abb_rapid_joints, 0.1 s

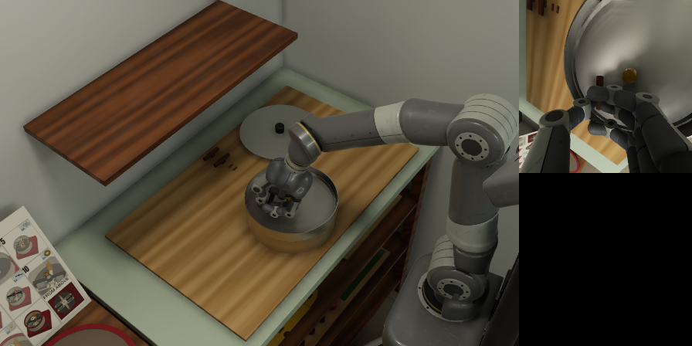R joints -7 -1 -11 125 -3 43 147, 530 -12 117, 33 7 -94, -92 -19 -33, 4, tips 0 -27 179, 30 -17 152, 0 0 170, -30 -17 151. Torso joints 615. Base. Camera 4 872 1321, 37 -58 -73, -86 -50 -4
MoveAbsJ [-7.0,-0.6,-11.5,125.1,-2.6,43.2,146.5], vmax, fine, tool0;
g_MoveTo 4.1;
Set_thumb [0.0,-27.4,179.3];
Set_index [30.3,-16.5,151.5];
Set_middle [0.0,0.0,170.0];
Set_ring [-30.3,-16.8,151.3];
Set_torso [615.0];
Set_base [0.0,0.0,0.0];

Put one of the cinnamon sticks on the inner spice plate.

MoveAbsJ [-7.5,-1.4,-10.9,128.1,-1.9,41.3,146.4], vmax, fine, tool0;
g_MoveTo 0.0;
Set_thumb [0.0,-17.9,177.0];
Set_index [30.3,-16.1,151.8];
Set_middle [0.0,-10.0,164.0];
Set_ring [-30.3,-16.7,151.1];
Set_base [-0.1,0.0,0.0];
